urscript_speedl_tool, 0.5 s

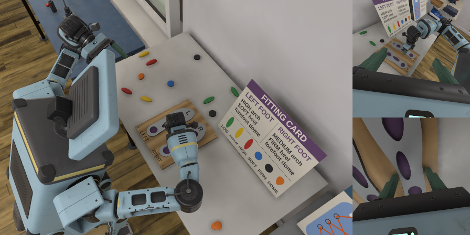R -27 1211 600, 0 100 0, 51 0 -86, 67. L -260 849 768, 73 49 -48, -51 -6 -86, 110. Base. Camera 1237, -2 85 52, 100 3 0

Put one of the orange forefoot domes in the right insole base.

speedl(in_tool([-0.021, 0.147, -0.070, -0.02, 0.27, 0.14]), a=5) # right
rq_move(107) # right
speedl(in_tool([0.000, 0.000, 0.000, 0.00, 0.00, 0.00]), a=5) # left
rq_move(0) # left
set_base([0.000, 0.000, 0.000])
